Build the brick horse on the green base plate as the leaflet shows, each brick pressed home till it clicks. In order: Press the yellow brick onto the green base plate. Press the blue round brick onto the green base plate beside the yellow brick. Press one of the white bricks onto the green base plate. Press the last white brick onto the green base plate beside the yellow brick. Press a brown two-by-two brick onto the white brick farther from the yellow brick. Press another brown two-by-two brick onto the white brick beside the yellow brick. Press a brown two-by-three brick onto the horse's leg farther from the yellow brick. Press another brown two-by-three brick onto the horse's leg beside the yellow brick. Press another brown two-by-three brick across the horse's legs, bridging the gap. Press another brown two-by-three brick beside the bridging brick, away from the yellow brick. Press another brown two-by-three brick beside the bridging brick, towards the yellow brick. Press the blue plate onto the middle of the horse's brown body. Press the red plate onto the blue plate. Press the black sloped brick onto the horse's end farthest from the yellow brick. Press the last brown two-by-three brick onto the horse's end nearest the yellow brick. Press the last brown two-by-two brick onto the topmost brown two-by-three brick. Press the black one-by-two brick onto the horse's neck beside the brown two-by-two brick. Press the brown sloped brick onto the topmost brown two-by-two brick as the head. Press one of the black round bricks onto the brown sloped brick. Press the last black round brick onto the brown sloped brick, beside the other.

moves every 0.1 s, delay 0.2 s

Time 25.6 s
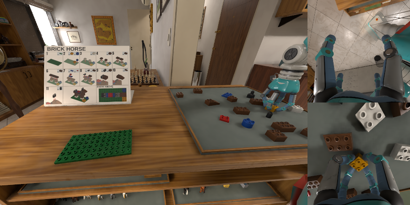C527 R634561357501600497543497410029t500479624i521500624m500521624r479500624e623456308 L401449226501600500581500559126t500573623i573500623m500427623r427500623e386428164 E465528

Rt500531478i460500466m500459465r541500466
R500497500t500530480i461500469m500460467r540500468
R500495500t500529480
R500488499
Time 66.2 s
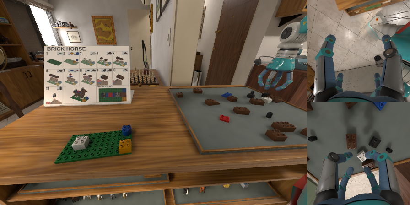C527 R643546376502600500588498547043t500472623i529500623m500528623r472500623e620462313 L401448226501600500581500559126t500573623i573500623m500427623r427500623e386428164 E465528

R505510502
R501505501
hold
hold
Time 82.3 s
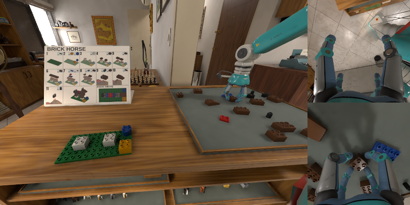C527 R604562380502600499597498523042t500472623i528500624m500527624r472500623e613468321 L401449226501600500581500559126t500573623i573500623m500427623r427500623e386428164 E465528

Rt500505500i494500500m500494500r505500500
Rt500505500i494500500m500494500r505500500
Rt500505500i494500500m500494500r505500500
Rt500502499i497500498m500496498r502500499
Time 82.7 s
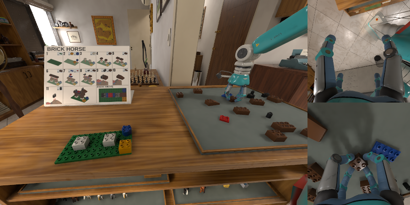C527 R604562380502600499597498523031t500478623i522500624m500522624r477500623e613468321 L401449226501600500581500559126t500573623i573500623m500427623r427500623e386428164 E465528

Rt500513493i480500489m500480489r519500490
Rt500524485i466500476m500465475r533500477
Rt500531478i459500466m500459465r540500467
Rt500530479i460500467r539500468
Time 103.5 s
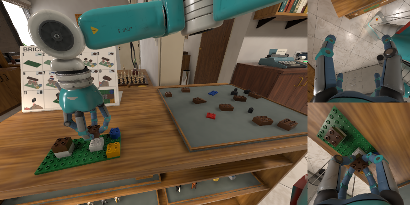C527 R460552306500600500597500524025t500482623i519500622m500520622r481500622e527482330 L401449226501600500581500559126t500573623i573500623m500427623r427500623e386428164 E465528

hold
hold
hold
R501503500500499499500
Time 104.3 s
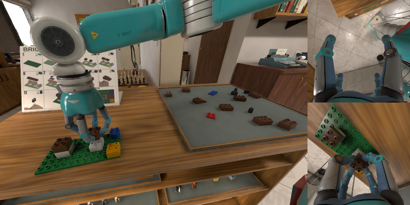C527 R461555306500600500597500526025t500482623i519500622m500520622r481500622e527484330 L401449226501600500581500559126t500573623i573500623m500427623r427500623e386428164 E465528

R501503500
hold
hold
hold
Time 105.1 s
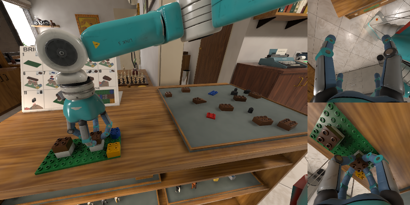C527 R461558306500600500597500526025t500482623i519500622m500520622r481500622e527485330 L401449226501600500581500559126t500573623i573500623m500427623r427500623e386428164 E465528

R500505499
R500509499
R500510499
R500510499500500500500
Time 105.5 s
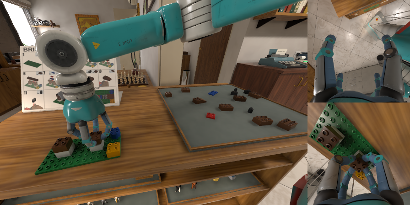C527 R460559306500600500597500526025t500482622i519500622m500520622r481500622e526486329 L401449226501600500581500559126t500573623i573500623m500427623r427500623e386429164 E465528

hold
hold
R500505499
R500501499
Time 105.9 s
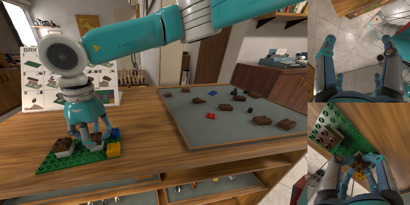C527 R460559307500600501597500525024t500482622i519500622m500520622r481500622e526486330 L401449226501600500581500559126t500573623i573500623m500427623r427500623e385429165 E465528

R500500499
hold
hold
Rt500516491i478500488m500476487r522500488
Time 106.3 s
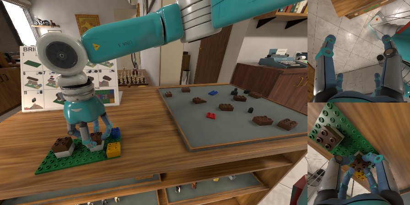C527 R460558306500600500597499526024t500482622i519500622m500520622r481500622e526486329 L401449226501600500581500559126t500573623i573500623m500427623r427500623e386428164 E465528

Rt500501500i499500500m500499500r501500500
Rt500499500i501500500m500501500r499500500
Rt500498500i502500500m500502500r498500500
Rt500497500i503500500m500503500r497500500
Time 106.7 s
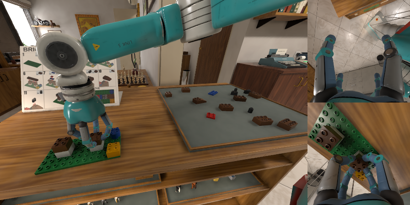C527 R460558306500600500597500525027t500481623i521500622m500521623r480500622e526486329 L401449226501600500581500559126t500573623i573500623m500427623r427500623e386428164 E465528

Rt500493500i506500500m500505500r494500500
Rt500493500i507500500m500506500r493500500
Ri504500500m500504500r495500500
hold
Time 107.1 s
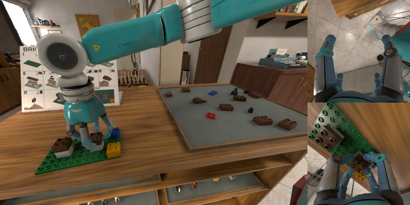C527 R460559306500600500597500526036t500476623i525500622m500525623r476500622e526486329 L401449226501600500581500559126t500573623i573500623m500427623r427500623e386428164 E465528

hold
R501497500
R501493500
R500486500
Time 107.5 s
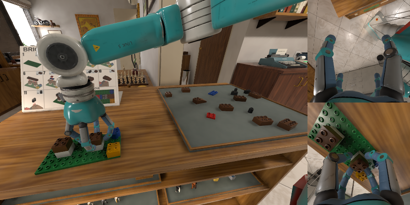C527 R460559306500600500597500526043t500472623i528500622m500528623r472500623e527486329 L401449226501600500581500559126t500573623i573500623m500427623r427500623e386428164 E465528

R500479499i500500501
R501476499
R501479500
R500486500
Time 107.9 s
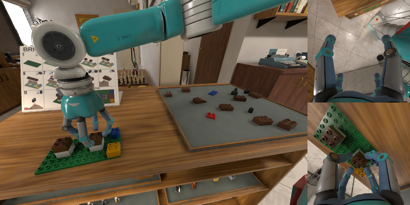C527 R460553306500600500597500526043t500472623i528500623m500528623r472500623e527482330 L401449226501600500581500559126t500573623i573500623m500427623r427500623e386428164 E465528

Rr500500501
hold
R501499499
hold
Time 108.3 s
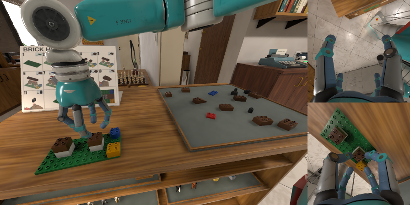C527 R460548306500600500597500526043t500472623i528500623m500528623r472500623e527480331 L401449226501600500581500559126t500573623i573500623m500427623r427500623e386428164 E465528

Rt500498501i504500501m500503501r496500501
Rt500487504i516500502m500513503r479500503
Rt500473504i541500500m500529503r456500499
Rt500462500i554500492m500538500r447500491
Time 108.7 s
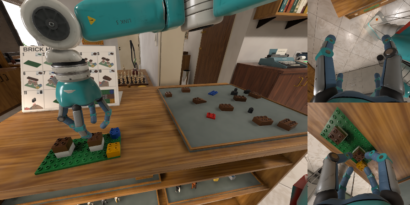C527 R460548306500600500597500526045t500471623i529500624m500529623r470500624e527480331 L401449226501600500581500559126t500573623i573500623m500427623r427500623e386428164 E465528

Rt500470497i549500487m500534497r455500487
Rt500480496i534500484r473500488
Rt500490497r486500491
Rt500495499i509500493r491500493
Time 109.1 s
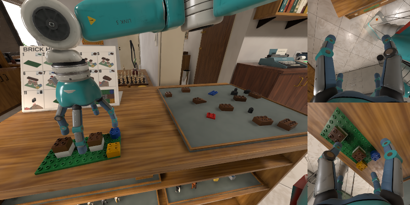C527 R460548306500600500597500526120t500434625i583500618m500567625r416500618e527480331 L401449226501600500581500559126t500573623i573500623m500427623r427500623e386428164 E465528

Rt500499500r493500494
R501496500t500511501m500492500
R502492500t500513500i501500499m500488500
R507487502500498500500m500489500r499500499
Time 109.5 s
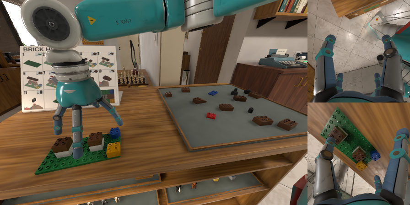C527 R461548306500600500597500526126t500427623i595500609m500572623r406500611e527480331 L401449226501600500581500559126t500573623i573500623m500427623r427500623e386428164 E465528

R515483505500496500500t500508499m500490499
R527483511500493500500t500506500m500489500
R539486516500491500500t500506500m500489500r499500499
R547490519500489500500t500505500m500488500
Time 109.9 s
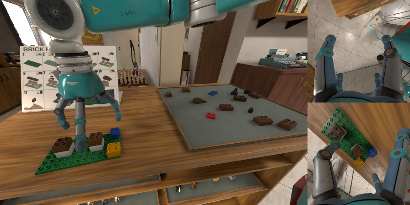C527 R465543308500600500596500530103t500442623i596500609m500558623r405500610e534476334 L401449226501600500581499559126t500573623i573500623m500427623r427500623e386428164 E465528

R550494520500487500500t500506500m500488500
R550498521500486500500t500507500m500488500e553490508
R550500521500486500500t500508500m500488500
R550500521500485499500t500508500m500488500
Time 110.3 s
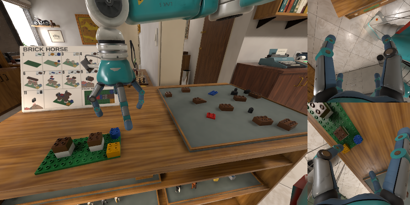C527 R485539317500600500589500546083t500448623i596500609m500545623r405500610e556472339 L401449226501600500581499559126t500573623i573500623m500427623r427500623e386429164 E465528

R550501520500484499500t500508500m500488500
R550501520500483500500t500509500m500494500
R550501521501483500500t500512500m500495500
R549501521501483500500t500512500
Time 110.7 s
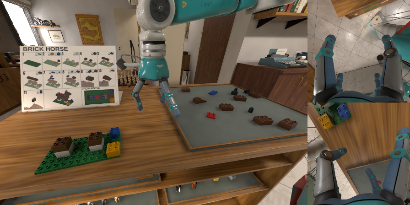C527 R506540326500600500576500565060t500458623i596500609m500531623r405500610e579468338 L401448226501600500581499559126t500573623i573500623m500427623r427500623e386428164 E465528

R550501521500482499500t500507498i499500501m500487496r499500499
R550501521500482499500t500503500i501500500m500499500
R550501520500482500500t500502500r498500498
R550501520501483500500
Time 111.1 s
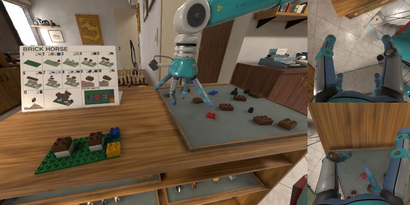C527 R528541335500600500557500582041t500470623i596500609m500524622r405500610e599464330 L401448226501600500581499559126t500573623i573500623m500427623r427500623e386428164 E465528

R549501521501484499500
R549500521500484499500
R549500521500485500500
R550501521500486500500
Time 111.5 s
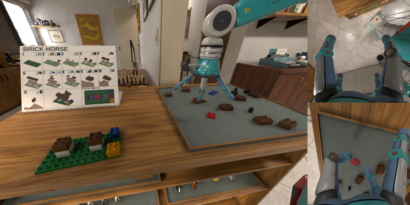C527 R549542345500600500535500594043t500472623i595500609m500528623r406500610e613459320 L401448226501600500581500559126t500573623i573500623m500427623r427500623e386428164 E465528

R550503521500487499500
R546506519501488499500
R538510516501490500500
R528513512500493500500
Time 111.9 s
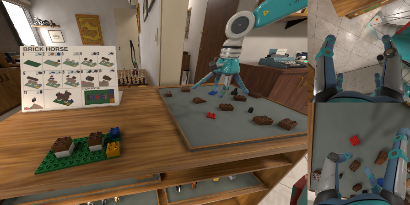C527 R570543354500600500515500599043t500472623i595500610m500528623r406500610e620455312 L401448226501600500581500559126t500573623i573500623m500427623r427500623e386428164 E465528

R517515507500496500500
R507512503500498500500
R502507501
hold
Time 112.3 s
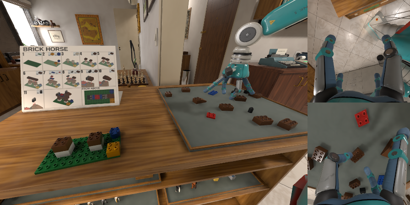C527 R581549358500600500506500600043t500472623i595500610m500528623r406500610e620456312 L401448226501600500581500559126t500573623i573500623m500427623r427500623e386428164 E465528

R500500499
hold
hold
hold
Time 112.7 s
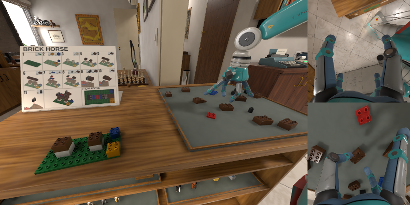C527 R581551358500600500506500600043t500472623i595500610m500528623r406500610e620457312 L401448226501600500581500559126t500573623i573500623m500427623r427500623e386428164 E465528

R501510499t500501500
R502521499500499500500
R502523500e494508509
R501518500
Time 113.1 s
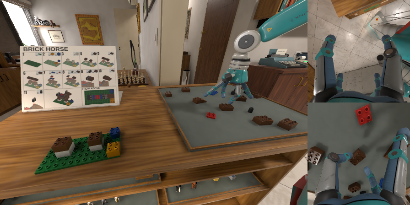C527 R581555358500600500505500600042t500472623i595500610m500528623r406500610e619459314 L401448226501600500581500559126t500573623i573500623m500427623r427500623e386428164 E465528

R499511500
R501507499
hold
R500500500
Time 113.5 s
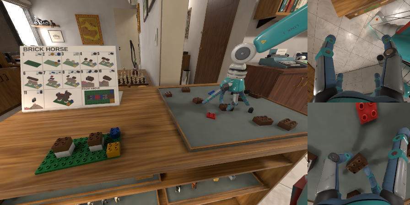C527 R581561358500600500505500600042t500473623i595500610m500528623r406500610e618461316 L401449226501600500581500559126t500573623i573500623m500427623r427500623e386428164 E465528

hold
hold
Rt500504500m500495500r498500498
Rt500505500
Rt500505500m500494500
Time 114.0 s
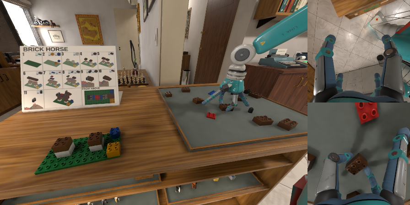C527 R581562358500600500505500600041t500473623i595500610m500527623r406500610e618461316 L401449226501600500581500559126t500573623i573500623m500427623r427500623e386428164 E465528

Rt500505500m500494500
Rt500505500m500494500
Rt500505500m500494500
Rt500506497i501500499m500490495r498500498
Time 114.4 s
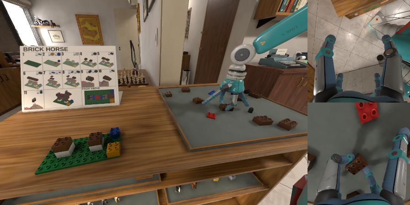C527 R581562358500600500505500600030t500478623i595500610m500522624r406500610e618461316 L401449226501600500581500559126t500573623i573500623m500427623r427500623e386428164 E465528

Rt500518490i499500501m500473484r501500500
Rt500527481i496500503m500462469r503500502
Rt500529479i494500505m500461467r505500504
Rt500529480i494500505m500460468r504500503
R500496499i495500504r503500502
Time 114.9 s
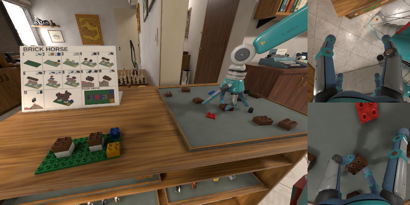C527 R581562358500600500505500600025t500481622i593500612m500519622r410500614e618461316 L401449226501600500581500559126t500573623i573500623m500427623r427500623e386428164 E465528

R500492499i495500504r502500501
R500483500
R499475499
R491469495
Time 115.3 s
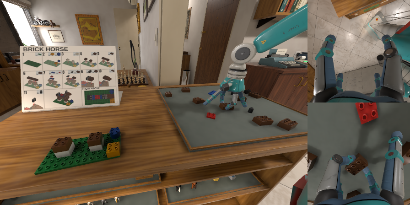C527 R581560358500600500505500600025t500481622i587500616m500519623r417500619e618460315 L401449226501600500581500559126t500573623i573500623m500427623r427500623e386428164 E465528

R479467491500499500500
R465473486500498500500
R456482481500498500500
R451491479500497500500
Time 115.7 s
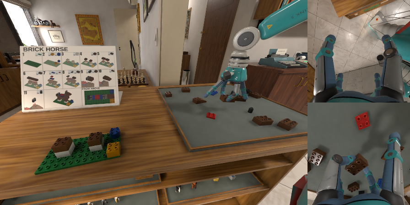C527 R575547356500600500504500600025t500481622i586500617m500519623r419500620e619456313 L401449226501600500581500559126t500573623i573500623m500427623r427500623e386428164 E465528

R449495480500497500500
R449497480499497500500e476511524
R449496479500497500500e474511524
R450496479500497500500e470510524
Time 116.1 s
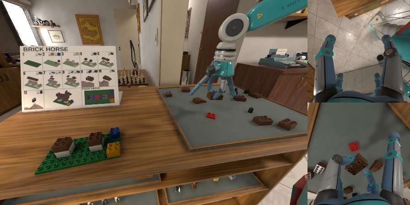C527 R557544348500600500500500600025t500481622i586500617m500519623r419500620e615458318 L401449226501600500581500559126t500573623i573500623m500427623r427500623e386428164 E465528

R450496479500497500500
R450495479500496501500
R449494479500496501500
R450493479499496500500
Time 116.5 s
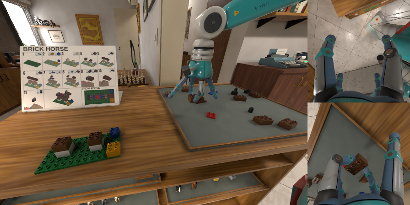C527 R532542338500600500495500600025t500481622i586500617m500519623r419500620e597464331 L401448226501600500581500559126t500573623i573500623m500427623r427500623e386428164 E465528

R450493479499496500500
R450494479500497500500
R449494479500497501500e448506510
R449494479500496501500e447502506
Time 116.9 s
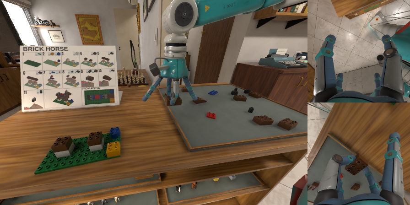C527 R510540329500600499489501599025t500481622i586500617m500519623r419500620e577469338 L401448226501600500581500559126t500573623i573500623m500427623r427500623e386428164 E465528

R450494479500496500500
R451495479500497500500
R450494479500497501500
R450495479500496501500
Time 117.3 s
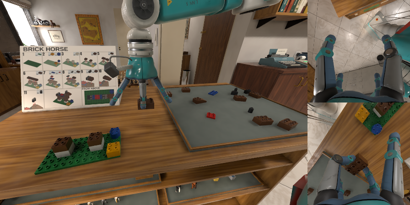C527 R488538320500600500484500599025t500481622i586500617m500519623r419500620e554470339 L401449226501600500581500559126t500573623i573500623m500427623r427500623e386428164 E465528

R450496479500496500500
R449498479500497500500
R450500480500498501500
R453503481501498501500
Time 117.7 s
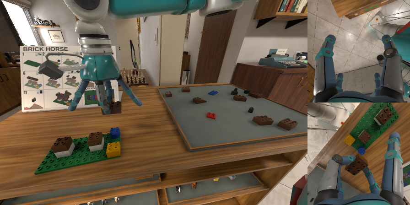C527 R466537311500600499479501598025t500481622i586500617m500519623r419500620e531472333 L401448226501600500581500559126t500573623i573500623m500427623r427500623e386428164 E465528

R457507482501498501500
R466513485500498501500
R476518489
R488518495500499500500
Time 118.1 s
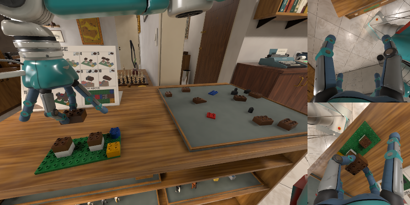C527 R446540303500600500476500597025t500481622i586500617m500519623r419500620e514476322 L401448226501600500581500559126t500573623i573500623m500427623r427500623e386428164 E465528

R496514498
R500508499
R501504500
hold
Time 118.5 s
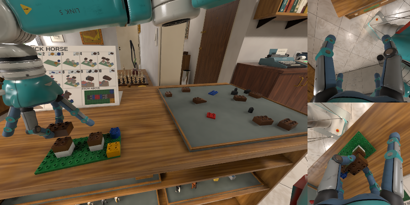C527 R441547301500600500475500597025t500481622i586500617m500519623r419500620e510480319 L401448226501600500581500559126t500573623i573500623m500427623r427500623e386428164 E465528

hold
hold
hold
hold
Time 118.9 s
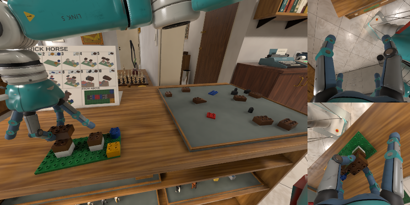C527 R441548302500600500475500597025t500481622i586500617m500519623r419500620e510480319 L401448226501600500581500559126t500573623i573500623m500427623r427500623e386428164 E465528

Ri506500495m500460467r493500495
hold
Ri507500494
Ri510500491r493500495
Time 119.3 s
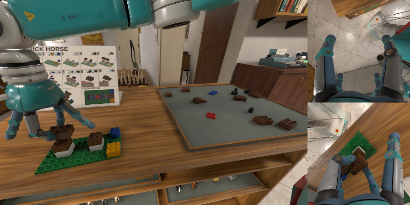C527 R441548302500600500475500597025t500481622i587500616m500519623r418500619e510480319 L401448226501600500581500559126t500573623i573500623m500427623r427500623e386428164 E465528

hold
Rr493500495
Rr493500495
hold
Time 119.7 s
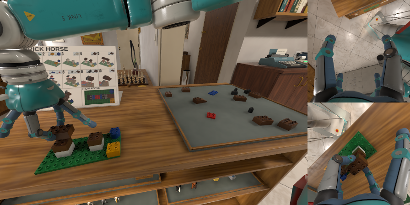C527 R441548302500600500475500597025t500481622i597500608m500519623r414500617e510480319 L401448226501600500581500559126t500573623i573500623m500427623r427500623e386428164 E465528

hold
R500502499
R500506499500501500500
R500508499
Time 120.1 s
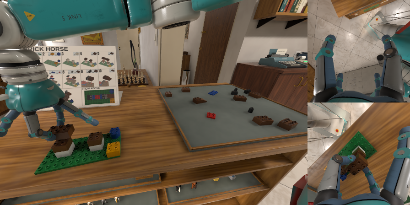C527 R441548302500600500475500597025t500481622i597500607m500519623r408500612e510480319 L401448226501600500581500559126t500573623i573500623m500427623r427500623e386428164 E465528

R500507499
R500505499
R501503500
hold
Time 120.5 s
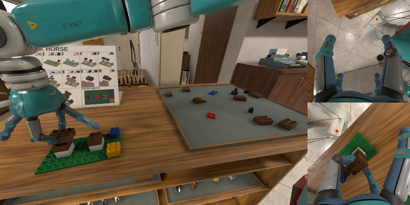C527 R441552301500600500475500597025t500481622i597500607m500519623r408500612e510482318 L401448226501600500581500559126t500573623i573500623m500427623r427500623e386428164 E465528

hold
hold
hold
hold
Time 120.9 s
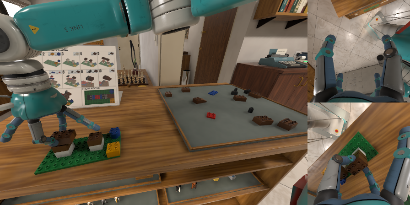C527 R441552301500600500475500597025t500481622i597500607m500519623r408500612e510482318 L401448226501600500581500559126t500573623i573500623m500427623r427500623e386428164 E465528

R500501499
R500502499
R501506499
R501510499
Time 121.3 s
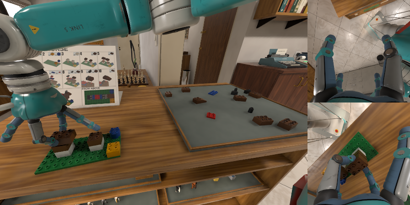C527 R441552301500600500475500597025t500481622i597500607m500519622r408500612e510482318 L401448226501600500581500559126t500573623i573500623m500427623r427500623e386428164 E465528

R501512500
R501511500
R501511500
hold
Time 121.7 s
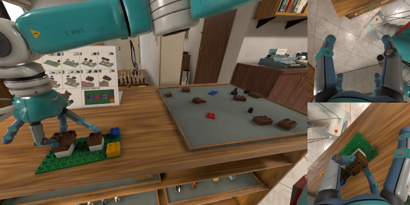C527 R441554302499600500475500597024t500481622i597500607m500519622r408500612e510483318 L401448226501600500581500559126t500573623i573500623m500427623r427500623e386429165 E465528

R501505499
R501499499
R501499499
R501499499
